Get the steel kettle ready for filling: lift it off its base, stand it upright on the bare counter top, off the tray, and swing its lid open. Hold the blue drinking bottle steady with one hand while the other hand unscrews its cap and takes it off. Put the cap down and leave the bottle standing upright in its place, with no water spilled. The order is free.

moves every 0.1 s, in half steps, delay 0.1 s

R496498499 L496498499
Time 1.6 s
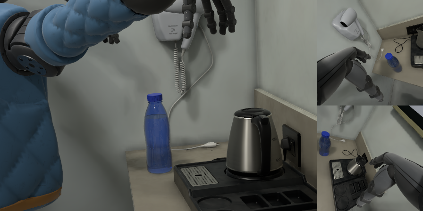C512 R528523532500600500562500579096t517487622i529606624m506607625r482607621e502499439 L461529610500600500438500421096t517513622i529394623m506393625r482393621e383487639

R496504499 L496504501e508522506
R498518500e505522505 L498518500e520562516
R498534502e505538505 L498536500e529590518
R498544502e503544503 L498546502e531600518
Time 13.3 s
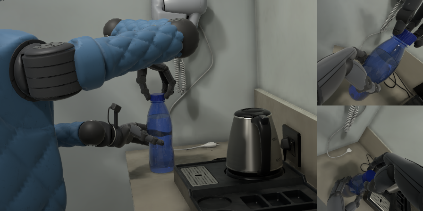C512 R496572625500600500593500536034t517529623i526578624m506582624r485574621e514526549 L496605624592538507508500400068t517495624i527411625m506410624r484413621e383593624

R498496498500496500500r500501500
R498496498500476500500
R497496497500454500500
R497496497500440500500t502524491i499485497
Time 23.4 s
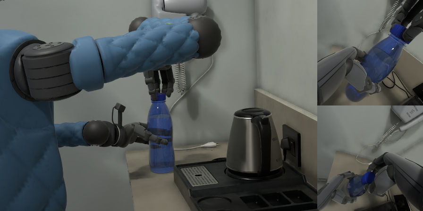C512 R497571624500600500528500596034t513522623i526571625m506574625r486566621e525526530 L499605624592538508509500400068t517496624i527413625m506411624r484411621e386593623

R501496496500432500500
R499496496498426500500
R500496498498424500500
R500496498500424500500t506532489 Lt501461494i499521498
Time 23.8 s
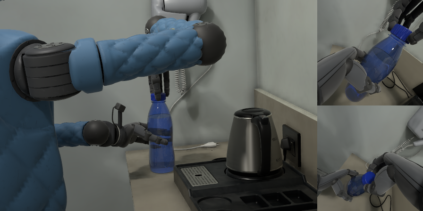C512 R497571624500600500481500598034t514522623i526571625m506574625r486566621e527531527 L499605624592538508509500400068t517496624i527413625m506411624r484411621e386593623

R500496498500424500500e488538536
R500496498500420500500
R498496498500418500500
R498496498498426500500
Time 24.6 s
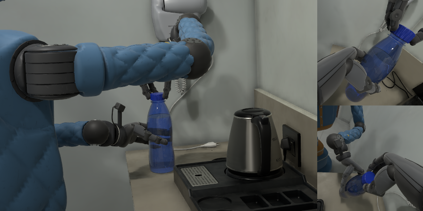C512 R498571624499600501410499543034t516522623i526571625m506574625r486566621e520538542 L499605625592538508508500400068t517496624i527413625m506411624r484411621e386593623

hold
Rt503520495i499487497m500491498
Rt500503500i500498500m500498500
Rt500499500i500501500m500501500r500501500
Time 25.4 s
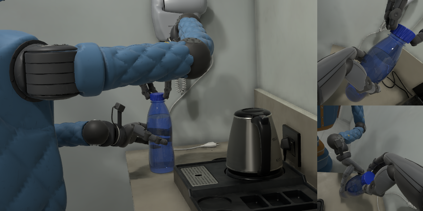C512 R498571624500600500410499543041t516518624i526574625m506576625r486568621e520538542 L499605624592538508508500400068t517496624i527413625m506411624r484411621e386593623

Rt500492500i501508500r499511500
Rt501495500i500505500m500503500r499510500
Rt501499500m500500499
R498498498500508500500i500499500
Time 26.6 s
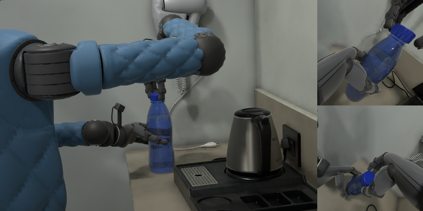C512 R498571624500600500475501597051t517513624i527580625m506580624r484581621e527533528 L499605624592538508508500400068t517496624i527413625m506411624r484411621e385593623

R496496501500582500500
R496496501502584500500
R498498500500584500500
R498498502500584500500
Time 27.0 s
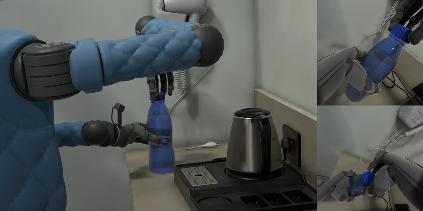C512 R498571624500600500537500593051t517513624i527580625m506580624r484581621e524529533 L499605624592538508508500400068t517496624i527413625m506411624r484411621e386593623

R498498502500580500500
R498498500500576500500e466488557
R498498498500568500500
R498496498500560500500
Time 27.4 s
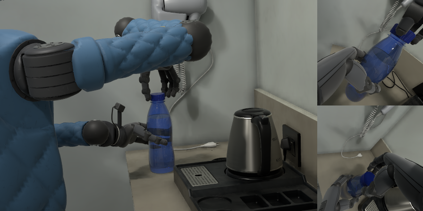C512 R498571625500600501583500556051t517513624i527580625m506580624r484581621e518527544 L499605624592538508508500400068t517496624i527413625m506411624r484411621e386593623

R498498498498538500500
hold
hold
R498498498500500500500t500502500i500498500m500499500r500498500
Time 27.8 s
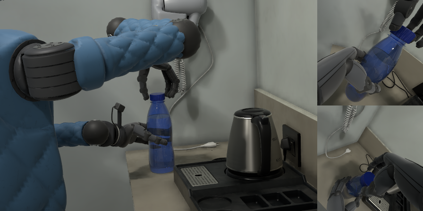C512 R498571625500600500593500536051t517513624i527580625m506580624r484581621e515527548 L499605624592538508508500400068t517496624i527413625m506411624r484411621e386593623

Rt500505500i500495500m500495500r500495500
hold
Rt500505500i499494500m500495500r500495500
Rt500504500i499494500m500495500r501494500
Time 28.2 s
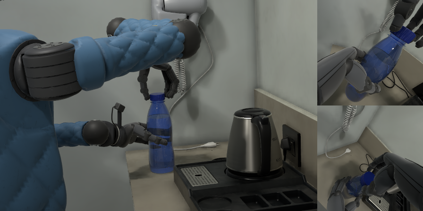C512 R498571625500600500593500536043t517517624i526576625m506576624r485576621e515527548 L499605624592538508508500400068t517496624i527413625m506411624r484411621e386593623

Rt500499500i499494500m500495500r501494500
Ri499494500m500495500r501494500
Rt501511498i499493498m500498499r500495500
Rt502526494i499488496m500496498
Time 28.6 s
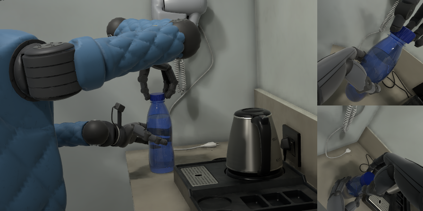C512 R498571625500600500593500536039t517516624i526570625m506571625r485569621e515527548 L499605624592538508508500400068t516496624i527413625m506411624r484411621e385593623

Rt503538488i499482494m500493497 L500498500
R498496498500498498500i498480494m500491498
R498496498500480498500t504535488i498478493m500489497r500498500
R498496498500456500500m500488497
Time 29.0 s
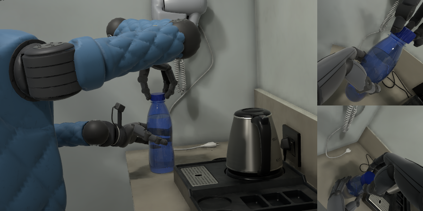C512 R498571625500600500591500542034t516521623i526571625m506573624r486566621e516527547 L499605624592538508508500400068t517496624i527413625m506411624r484411621e386593623

R500496498500440502500t505534489e531498454
R499496496500432502500
R497496497500424500500
R497496497500418500500
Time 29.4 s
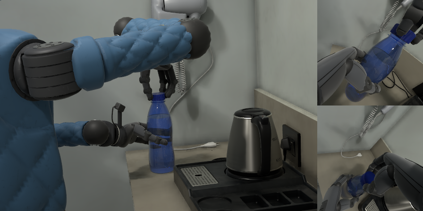C512 R497571624500600499559500581034t516521623i526571625m506573625r486565621e523528536 L499605624592538508508500400068t516496624i527413625m506411624r484411621e386592623

R500496498500414500500
R500496498500412502500e518510461
R499496496500414502500
R500496498502418502500
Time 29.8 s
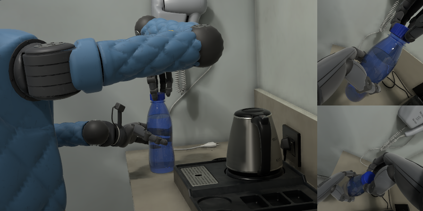C512 R497571624500600499505501600034t516521623i526571625m506573625r486565621e527531528 L499605624592538508508500400068t517496624i527413625m506411624r484411621e386593623

R500496498500420502500
R500496498500422500500
R498496498500422500500
R500496498500424500500e478512550
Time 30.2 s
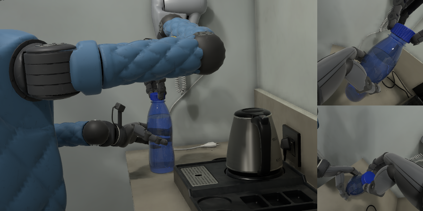C512 R498571624500600500441500580034t516521623i526571625m506573625r486565621e525536532 L499605624592538508508500400068t517496624i527413625m506411624r484411621e386593623

R500496498500430500500
R498496498500436500500
R498496498500452500500
R498496498500476500500
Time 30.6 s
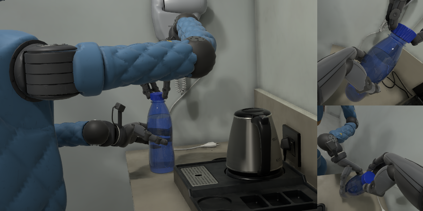C512 R498571624500600500412500548034t516521623i526571625m506573625r486565621e520537542 L499605624592538508509500400068t517496624i527413625m506411624r484411621e386593623

hold
hold
Rt504528492i498482495m500490497
Rt502511498i499493499m500496499
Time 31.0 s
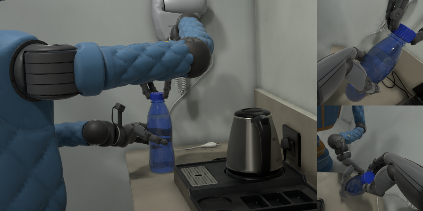C512 R498571624500600500409499542034t516521623i526571625m506573625r486565621e520537542 L499605624592538508509500400068t517496624i527413625m506411624r484411621e386593623

Rt500499500i500501500m500501500 Lt503461494i499520498r500506500
Rt500499500i500501500m500501500r500502500
Rt500499500i500501500m500502500r500503500
Rt500499500i500502500m500502500r500503500
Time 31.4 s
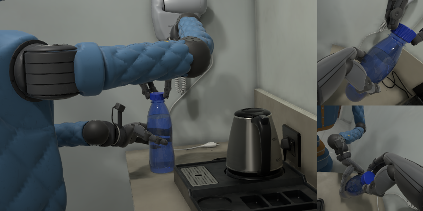C512 R498571624500600500409500542040t516518623i526574625m506575625r486567621e520537542 L499605624592538508508500400068t517496624i527413625m506411624r484411621e386593623

Rt500495500i500505500m500505500r499506500
Rt500491500i501509500m500508500r499511500
Rt500494500i501506500m500505500r499511500
Rt500498500i500502500m500501500r499508500
R498498498500504500500
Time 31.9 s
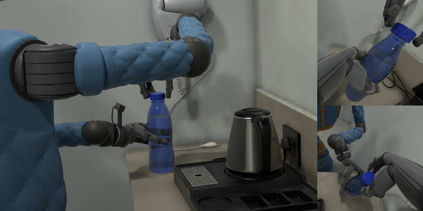C512 R498571624500600500409500542054t516512623i527581625m506582625r485579621e519537542 L499605624592538508508500400068t517496624i527413625m506411624r484411621e386593623

R498498498500522500500
R498498498500546500500e521494467
R496498499500562500500
R496496499500568500500
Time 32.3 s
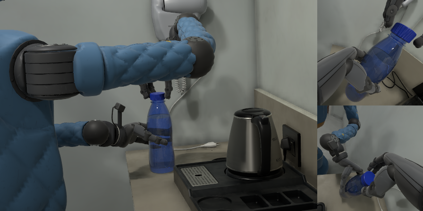C512 R498571624500600500427500568052t516512623i527580625m506581625r484580621e524536535 L499605624592538508508500400068t517496624i527413625m506411624r484411621e386593623

R496496499500572500500
R496496501500576500500
R496498501500576500500
R498496500500576500500
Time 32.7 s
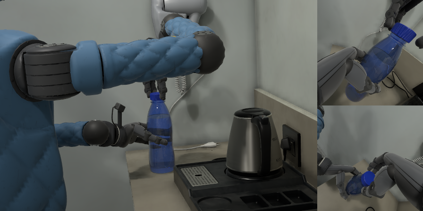C512 R498571624501600499475501597052t516512623i527580625m506581625r484580621e527532528 L499605624592538508508500400068t517496624i527413625m506411624r484411621e386593623

R496496501500580502500t500501500
R496498501500584502500 Li499520498r499506500
R496498501500584500500 Li499520498r499506500
R498496500500584498500 Li499520498r499506500
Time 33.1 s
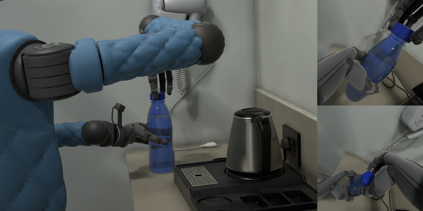C512 R498571624499600499529501596051t516513623i527580625m506581625r484580621e525527531 L499605624592538508508500400068t517496624i527413625m506411624r484411621e386593623

R498496500500582500500 Li499520498r499506500
R498498500500578500500e468488556 Li499520498r499506500
R498498500500572498500 Li499520498r499506500
R498496500500564498500 Li499520498r499506500
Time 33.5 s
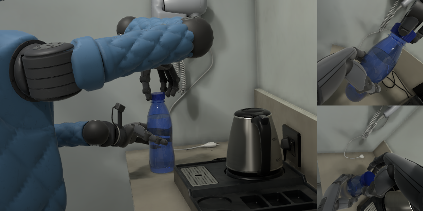C512 R498571625500600500579500562051t516513623i527580625m506581625r484580621e518525543 L499605624592538508508500400068t517496624i527413625m506411624r484411621e386593623

R498498498500550500500 Li499520498r499506500
R498500498498526500500 Li499520498r499506500
Li499520498r499506500
R498498498500500500500 Li499520498r499506500
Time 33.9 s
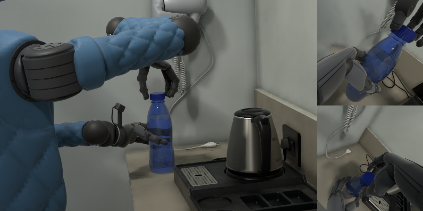C512 R498571625500600500594500535051t516513623i527580625m506581625r484580621e515525548 L499605624592538508508500400068t517496624i527413625m506411624r484411621e386593623

Li499520498r499506500
Li499520498r499506500
Rt500505500i500495499m500495499r500495500 Li499520498r499506500
Li499520498r499506500
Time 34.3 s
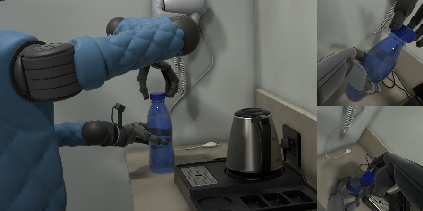C512 R498571625500600500593500536046t516515623i526578625m506578624r485578621e515525548 L499605624592538508508500400068t517496624i527413625m506411624r484411621e386593623

Rt500505500i500495500m500495500r500494500 Li499520498r499506500
Rt500504500i500496500m500496500r501494499 Li499520498r499506500
Rt500504500i500496500m500496500r501494499 Li499520498r499506500
Rt500499500i500495500m500495500r500494500 Li499520498r499506500
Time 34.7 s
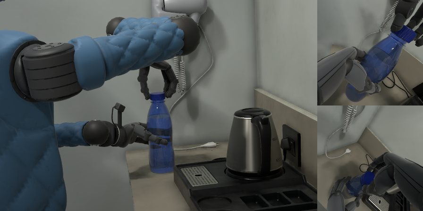C512 R498571625500600500593500536039t516518624i526573625m506574624r485571621e515525548 L499605624592538508508500400068t517496624i527413625m506411624r484411621e386593623

Rm500501500r500496500 Li499520498r499506500
Rt501511498i500496499m500498499r500499500 Li499520498r499506500
Rt502526494i499490497m500495498 Li500520498r499506500
Rt503531491i499486496m500492498 Li500520498r499506500
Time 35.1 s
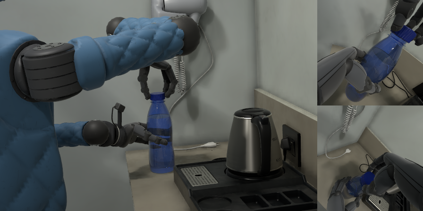C512 R498571625500600500593500536036t516521623i526572624m506573624r485568621e515525548 L499605624592538508508500400068t517496624i527413625m506411624r484411621e386593623

R498496498500492500500t503525494i499487497m500493498 Li500520498r499506500
R500496498500468500500t503525494i499486497m500491498r500498500e517496476 Li500520498r499506500
R500496498500446500500i499485497 Li500520498r499506500
R499496496500436500500t503529492i499483496m500490498r500499500 Li500520498r499506500
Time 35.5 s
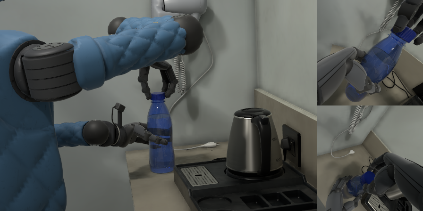C512 R498571625500600500583500556035t517521623i526572625m506573624r486567621e518524543 L499605625592538508508500400068t517496624i527413625m506411624r484411621e386593623

R497496497500428500500t503532490i498481495m500489497 Li500520498r499506500
R498496498500420500500t504534488i498480494m500488496e531512446 Li500520498r499506500
R500494498500416502500 Li500520498r499506500
R499494496500416502500 Li500520498r499506500
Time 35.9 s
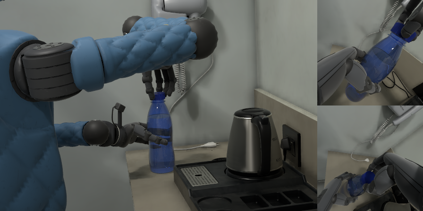C512 R497571624500600499538501593034t516522623i526572625m506573624r486567621e525527532 L499605625592538508508500400068t517496624i527413625m506411624r484411621e386593623

R500494498502416500500e514512470 Li500520498r499506500
R498494498502418500500 Li500520498r499506500
R500494498500422502500 Li500520498r499506500
R500494498500424502500 Li500520499r499506500
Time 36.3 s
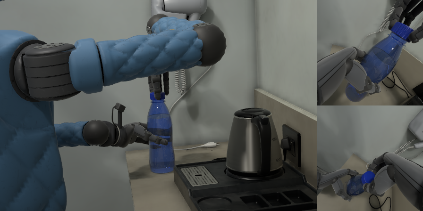C512 R498570624500600500470500595034t517522623i526572625m506573624r486567621e527531527 L499605624592538508508500400068t517496624i527413624m506411624r484411621e386593623

R498492500500424500500 Li500520499r499506500
R498492500500424500500e483514541 Li500520499r499506500
R498494498500426500500 Li500521498r499506500
R498496498500432500500 Li500521498r499506500
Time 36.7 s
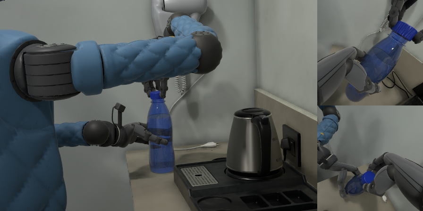C512 R498570624500600500427500569034t516522623i526572625m506574624r486567621e524535535 L499605624592538508508500400068t517496624i527413625m506411624r484411621e386593623

R498496498500438500500 Li500521498r499506500
R496494499500458500500 Li500520498r499506500
R496488499500482500500 Li500520498r499506500
R498482498 Li500520498r499506500
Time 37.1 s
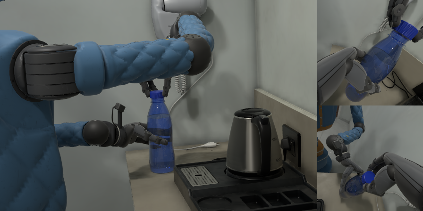C512 R498569624500600500409500542034t516522623i526572625m506574624r486567621e520535542 L499605624592538508508500400068t517496624i527413625m506411624r484411621e386593623

R498478498 Li500520498r499506500
R498480498 Li500520498r499506500
R498484498 Li500520498r499506500
Li500520498r499506500
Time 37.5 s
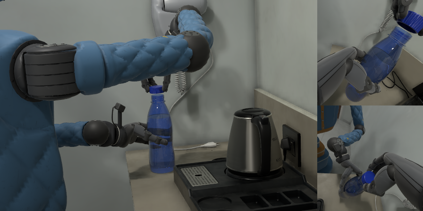C512 R498565624500600500409500542034t516522623i526572625m506574624r486567621e519534543 L499605624592538508508500400068t517496624i527413625m506411624r484411621e386593623

Li500520498r499506500
Li500520498r499506500
Li500520498r499506500
Lt502463495i500519499r499506500
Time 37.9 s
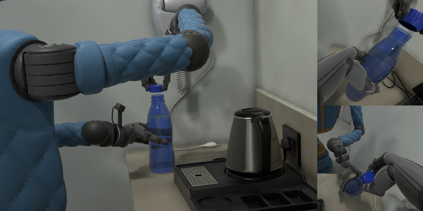C512 R498565624500600500409500542034t516522623i526572625m506574624r486567621e519534543 L499605624592538508508500400068t517496624i527413625m506411624r484411621e386593623

R504494483500506498500 Lt501482499i500509500m500506500r499503500
R515488458502514498500e529494448 Lt500501500i500500501m500500501r500499500
R524494435502524498500 Li500499500m500499500
R527510420501530496500 L495496497t500501500i500498500m500498500r500498500
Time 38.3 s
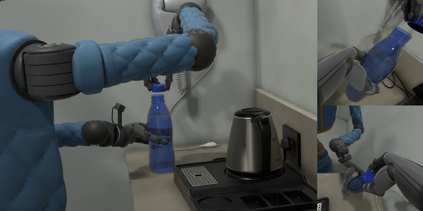C512 R502564616502600501415501552034t516522623i526572625m506574624r486567621e525533532 L499605625592537508509500400072t517499623i527411625m506410625r484410621e386593623

R517538420499532494500 L489494496t500501500m500498499r500498500
R505562429499532494500 L479488497t500502500i500497500m500497500r500496500
R490578439497532497500 L467484497t500507500i501491500m500491500r499492500
R479584443498532498500e510526426 L454480494t500507500i501489499r499492500
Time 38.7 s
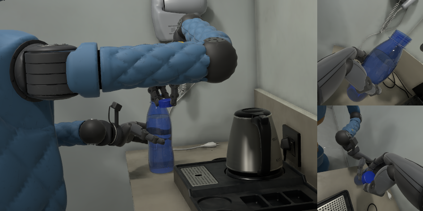C512 R503580598506600498433505574034t516522623i526572625m506574624r486567621e531539511 L494602624592537508508500400084t517504624i528404625m506403625r483403621e382593625

R473588443500530500500e505524431 L443480492i501493500
R472586441500528502500 L433484493i500498500e453502521
R473580436501526504500 L420488491i500501500e441502521
R473574434503526503500 L408492490e428504518
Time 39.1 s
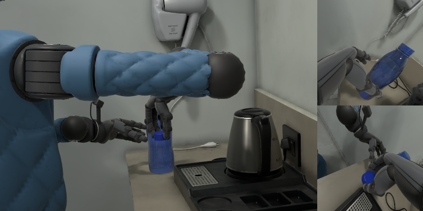C512 R498597586504600498448504585034t516522623i526572625m506574624r486567621e532544494 L480600622592537508508500400091t517507623i528400625m506400625r483400621e371594629

R474568438503524503500 L401496487e421506514
R478562448503518505500 L403498487e421502512
R485560462501512506500 L420498491
R492560475501508504500 L446498496
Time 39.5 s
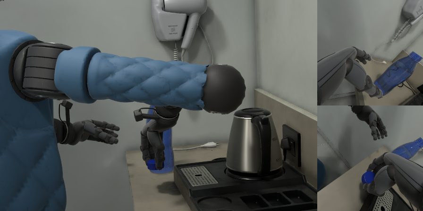C512 R494612575500600500461500592034t516522623i526572625m506574624r486567621e529548482 L460599620592537508508500400091t517507623i528400624m506400625r483400621e355595631

R495556487 L470500496
R497548495
R498536498
R498526500
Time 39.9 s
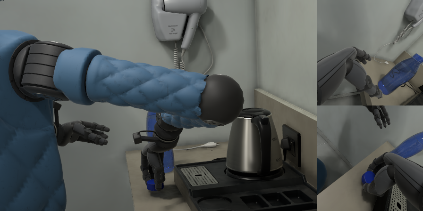C512 R493624573499600500462500593034t516522623i526572625m506574624r486567621e529552482 L457600619592537508508500400091t517507623i528400624m506400625r483400621e351595631

R498516500
R498508498
hold
R498500498
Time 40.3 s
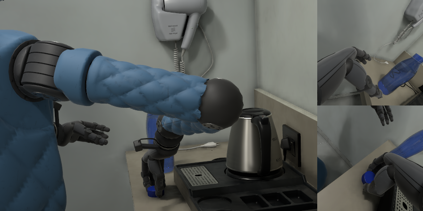C512 R493626573500600500462500593034t516522623i526572625m506574624r486567621e528554482 L457600619592537508508500400091t517507623i528400624m506400625r483400621e351595631

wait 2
Rt504524493i499485496m500491497 Lt500502500i500498500m500497500r500497500
Rt501507499i500496499m500497499 Lt500506498i501494499m500493500r500495500
R498498500t500499500i500501500m500501500r500501500 Li500495499r500495500
Rt500499500i500501500m500501500r500502500 Lr500496500
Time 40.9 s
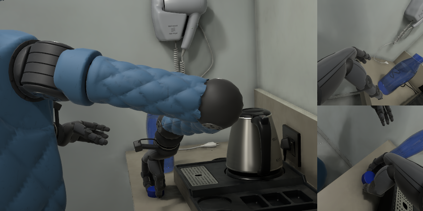C512 R493626573500600500462500593037t516520623i526573625m506575624r486567621e528554482 L457600619592537508508500400096t517511622i529395624m506394625r482395621e351595631

Rt500499500i500502500m500502500r500503500 Li500499500
Rt500499500i500502500m500502500r500503500
Rt500493500i501506500m500506500r499508500
Rt501492500i501507500m500507500r499510500
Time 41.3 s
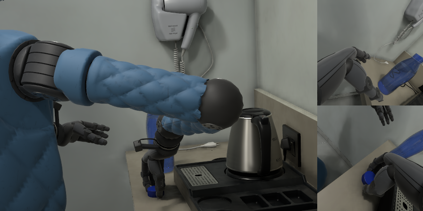C512 R493626573500600500462500593043t516518623i526577625m506578624r485572621e528554482 L457600619592537508508500400096t516513621i529394623m506393625r482393621e351595631

Rt501495500i500504500m500504500
Rm500499500
Ri500499500m500498500
R498496498t500501500
R498490498
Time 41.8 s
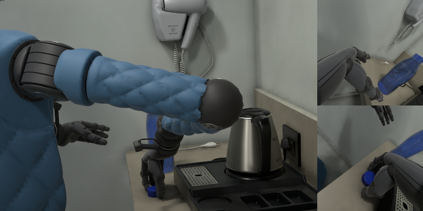C512 R493626573500600500462500593051t517513623i527580625m506580624r484580621e528554482 L457600619592537508508500400096t516513621i529394623m506393625r482393621e351595631

R498480498
R498470502502502500500
R501460512507504505500
R503460522515506511500
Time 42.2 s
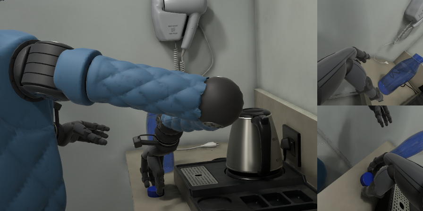C512 R494620575498600503464497593050t517513623i527580625m506580624r484580621e529552481 L457600619592537508508500400096t516513621i529394623m506393625r482393621e351595631

R504468536527512519500
R507476548538516524500
R511480547545518525500
R512480542547518526500
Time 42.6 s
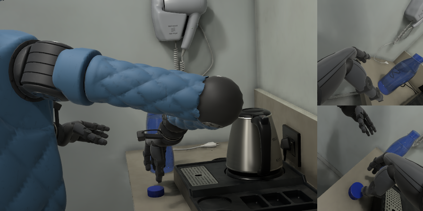C512 R495614585484594529477467592050t517514623i527580625m506580624r484580621e527554478 L457600619592537508508500400096t516513621i529394623m506393625r482393621e351595631

R514478536547518526500
R515476529546520524500e493524495
R515472519546522524500e488534490
R514468509546522524500
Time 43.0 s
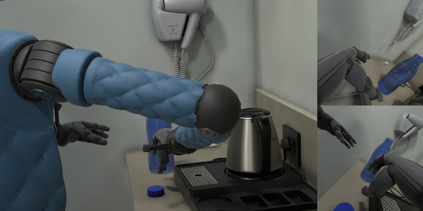C512 R498609592474576559497438578050t517514623i527580625m506580624r484580621e526558476 L457600619592537508508500400096t516513621i529394623m506393625r482393621e351595631

R517464502546524524500
R516464496545526525500
R517468492541530526500
R516472490539534526500
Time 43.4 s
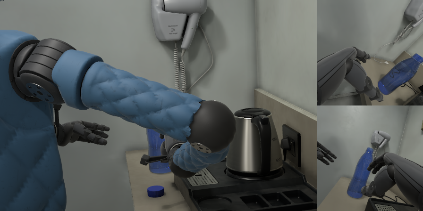C512 R502601593477546585524417551050t517514623i527580625m506580624r484580621e523565475 L457600619592537508508500400096t517513621i529394623m506393625r482393621e351595631

R515478486536538525500
R517482484532540526500
R518484482530540526500
R522484481528542524500
